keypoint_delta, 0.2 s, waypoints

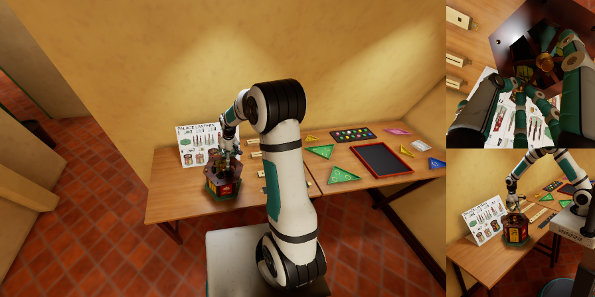R 28 735 574, 1 100 0, -94 1 34, 10, tips 0 -12 146, 90 -29 145, 7 10 147, -8 11 146, -100 -32 140. Base. Camera 1816, 0 76 64, 100 0 0

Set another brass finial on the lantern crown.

R453490513488500503506500496t500521485i500500500m487482485r513483486l500500500 B500500500
